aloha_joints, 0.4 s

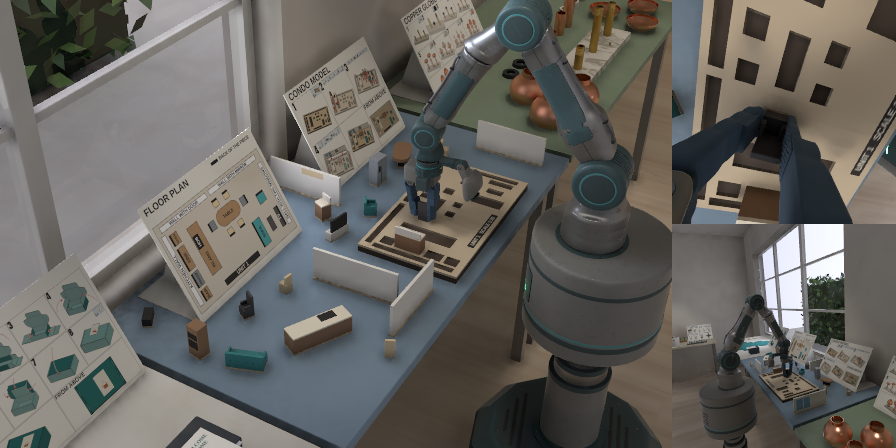R joints 8 27 126 -4 29 -79, 437 -67 40, -6 -3 -100, -97 26 5, 26. Torso joints 118. Base. Camera 127 1948 1463, 22 -78 -58, -97 -26 -1
[0.141, 0.475, 2.206, -0.077, 0.511, -1.384, 0.29, 0.118, 0.000, 0.000, 0.000]

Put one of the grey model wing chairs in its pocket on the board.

[0.167, 0.464, 2.250, -0.003, 0.426, -1.478, 0.22, 0.118, 0.000, 0.000, 0.000]
